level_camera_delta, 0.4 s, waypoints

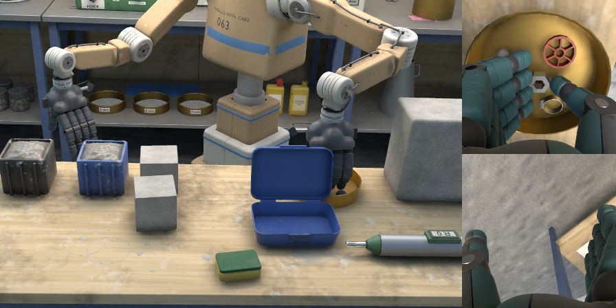R -511 962 1817, 0 100 0, 73 0 -68, 156, tips 0 -96 181, 43 93 184, 14 93 184, -14 93 184, -43 93 184. L 301 864 1436, 1 100 -4, -8 4 100, 25, tips 0 30 180, 43 -21 184, 14 -21 184, -14 -21 184, -43 -21 184. Camera 1699, 2 49 87, 100 -5 0

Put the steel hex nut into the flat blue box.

R500500501500500500500 L494469511498499496483t500487496i500506498m500506498r500506498l500506498
